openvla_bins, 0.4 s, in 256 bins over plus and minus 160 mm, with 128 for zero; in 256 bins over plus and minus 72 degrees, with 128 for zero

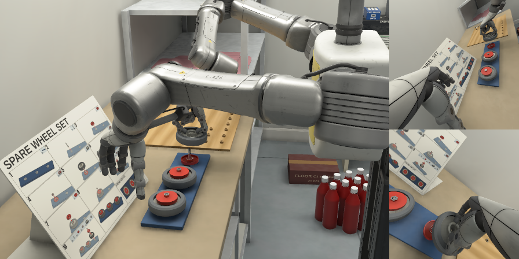R -10 10 1464, 8 91 42, -97 -3 25, 15, tips 16 29 122, 18 72 124, 7 48 68, -11 46 60. L -132 102 955, 3 91 41, 55 32 -77, 104, tips 9 10 133, 25 -112 135, 6 -113 135, -11 -113 131. Base. Camera 708, -4 -91 -41

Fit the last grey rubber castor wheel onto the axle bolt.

122 136 110 128 126 126 1 128 128 128 128 128 128 128 128 128 128 128 128 128 128 128 128 128 128 255 128 128 128 128 128 128 128 128 128 128 128 128 128 128 128
